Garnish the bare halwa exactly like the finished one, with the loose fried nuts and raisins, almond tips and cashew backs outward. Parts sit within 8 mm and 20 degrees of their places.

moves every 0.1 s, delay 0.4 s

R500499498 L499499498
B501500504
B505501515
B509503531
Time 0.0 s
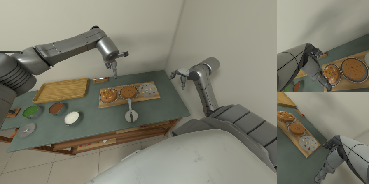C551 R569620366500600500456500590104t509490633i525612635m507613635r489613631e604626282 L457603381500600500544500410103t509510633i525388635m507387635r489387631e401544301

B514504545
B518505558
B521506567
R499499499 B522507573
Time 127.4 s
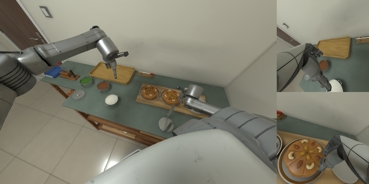C551 R585655360483599500560510579004t517536622i518566624m507548581r489543571e636589273 L457603381500600500544500410103t509510633i525388635m507387635r489387631e400544302

hold
R501487498500500498500
R503475497501500497500t500498500i500501500
R507470495503500496500t499495500i499505500
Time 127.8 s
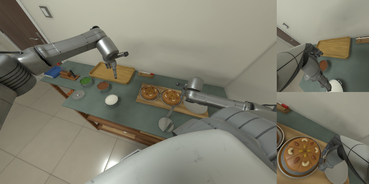C551 R587650359491599491554513583004t517536622i518566624m507548581r489543571e638582277 L457603381500600500544500410103t509510633i525388635m507387635r489387631e401544301

R512473493504500497500t499492500i499508500
R518478490504500497500t499490500i499510500
R522484488504500497500t498489500i499510500
R522490489504500497500t498489501i499510501e506491477
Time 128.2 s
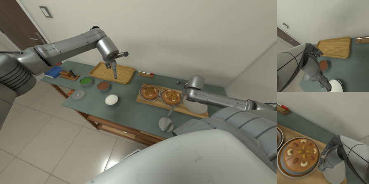C551 R588643359494599492555510583005t517535622i518566624m507548581r489543571e639577277 L457603381500600500544500410103t509510633i525388635m507387635r489387631e400544301

R517495491504500497500t498491502i499509502e504494482
R510498494
hold
Rt500499501
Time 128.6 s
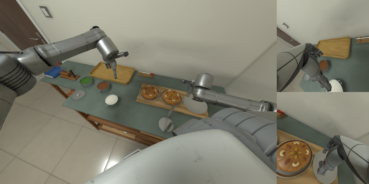C551 R596635355498600497555503584023t515523622i517579624m507548581r489543571e642572267 L457603381500600500544500410103t509510633i525388635m507387635r489387631e400544301

hold
hold
hold
hold
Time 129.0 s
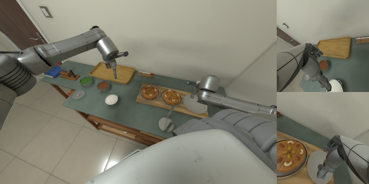C551 R599634354500600500555500584034t514516624i516586626m507548581r489543571e643571264 L457603381500600500544500410103t509510633i525388635m507387635r489387631e400544301

hold
hold
hold
hold
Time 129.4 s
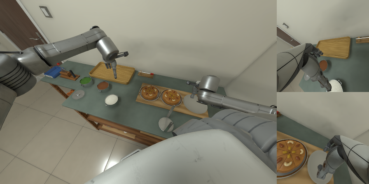C551 R599635354501600500555500584034t514516625i516586626m507548581r489543571e643571264 L457603381500600500544500410103t509510633i525388635m507387635r489387631e400544301

hold
hold
hold
hold
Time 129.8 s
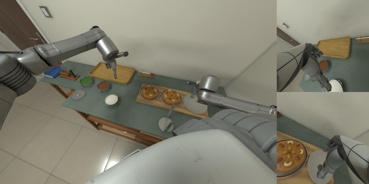C551 R599635354501600500555500584034t514516625i516586626m507548581r489543571e643571264 L457603381500600500544500410103t509510633i525388635m507387635r489387631e400544301

done
